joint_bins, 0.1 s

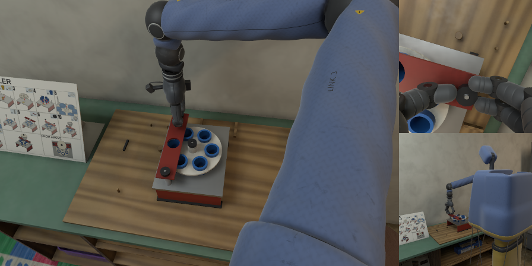R joints 97 27 -110 97 -73 5 154, 777 -88 172, -1 1 -100, 99 11 0, 19, tips 0 -23 159, 15 13 159, -15 23 160. Torso joints 840. Camera 141 -215 907, 61 6 -79, 4 -100 -4

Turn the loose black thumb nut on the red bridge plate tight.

132 127 124 129 131 131 130 48 128 126 129 128 134 129 128 131 129 128
